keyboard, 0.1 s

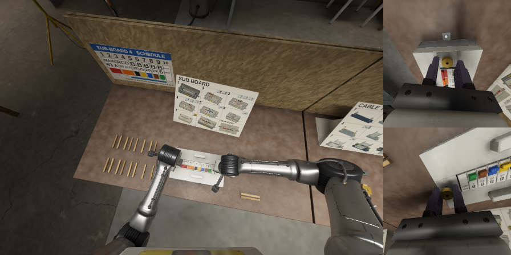R 150 786 73, 0 100 -1, -94 0 34, 24. L -89 778 115, 0 100 1, 40 0 92, 34. Base. Head 0 69. Camera 890, 0 93 36, 100 0 0

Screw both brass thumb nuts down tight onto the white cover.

R> f4 x10 L> f6 s1
